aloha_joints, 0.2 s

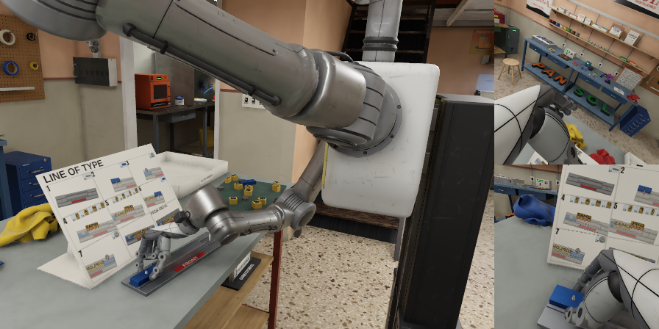R joints 22 5 -61 100 -14 -77 93, 530 124 28, 11 43 -90, 97 -24 0, 14, tips 15 30 134, 17 71 135, 7 48 68, -11 47 60. L joints 97 71 -51 117 -107 78 -49, 582 102 587, 43 -70 -57, -80 -59 11, 104, tips 9 10 133, 25 -112 135, 6 -113 135, -11 -113 131. Torso joints 837. Base. Camera 59 791 542, 30 -91 -27, -94 -33 4
[1.688, 1.247, -0.887, 2.038, -1.873, 1.368, -0.863, 1.00, 0.009, 0.010, 0.133, 0.025, -0.112, 0.135, 0.006, -0.113, 0.135, -0.011, -0.113, 0.131, 0.392, 0.082, -1.059, 1.740, -0.238, -1.352, 1.627, 0.13, 0.015, 0.030, 0.134, 0.017, 0.071, 0.135, 0.007, 0.048, 0.068, -0.011, 0.047, 0.060, 0.837, 0.000, 0.000, 0.000]

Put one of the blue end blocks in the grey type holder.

[1.688, 1.247, -0.887, 2.036, -1.873, 1.367, -0.865, 1.00, 0.009, 0.010, 0.133, 0.025, -0.112, 0.135, 0.006, -0.113, 0.135, -0.011, -0.113, 0.131, 0.391, 0.082, -1.060, 1.735, -0.239, -1.350, 1.628, 0.14, 0.015, 0.029, 0.134, 0.017, 0.071, 0.135, 0.007, 0.048, 0.068, -0.011, 0.046, 0.060, 0.836, 0.000, 0.000, 0.000]
